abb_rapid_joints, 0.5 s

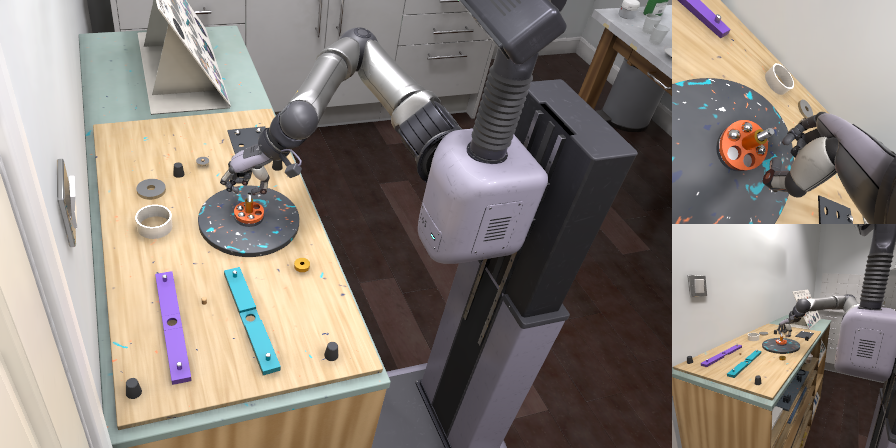R joints 138 80 47 138 -118 -78 78, 417 -226 54, 0 0 -100, 95 -31 0, 12, tips 15 22 90, 14 58 92, 5 36 61, -8 33 54. Torso joints 720. Base. Camera 615 756 898, -28 -69 -67, -95 30 9
MoveAbsJ [137.6,79.7,46.9,138.3,-118.0,-77.9,78.3], vmax, fine, tool0;
g_MoveTo 12.0;
Set_thumb [14.6,22.2,90.5];
Set_index [14.2,57.6,91.7];
Set_middle [5.2,36.1,60.8];
Set_ring [-8.1,33.4,54.4];
Set_torso [720.2];
Set_base [0.0,0.0,0.0];

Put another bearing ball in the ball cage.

MoveAbsJ [139.9,91.4,45.5,132.7,-124.4,-94.6,87.9], vmax, fine, tool0;
g_MoveTo 11.6;
Set_thumb [14.6,21.5,90.5];
Set_index [14.1,56.5,91.7];
Set_middle [5.2,36.1,61.9];
Set_ring [-8.1,33.6,55.8];
